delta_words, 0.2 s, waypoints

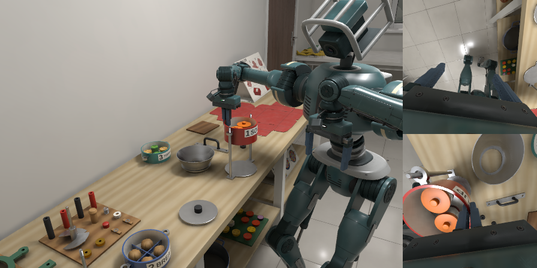R 81 519 1286, 0 100 -1, -80 1 60, 5. L 337 465 843, 0 100 0, -55 0 83, 110. Base. Camera 1526, -2 40 92, 100 5 0

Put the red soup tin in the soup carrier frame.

R right 1 down 30 away 1 ccw 1 close 5 L right 0 B500500500
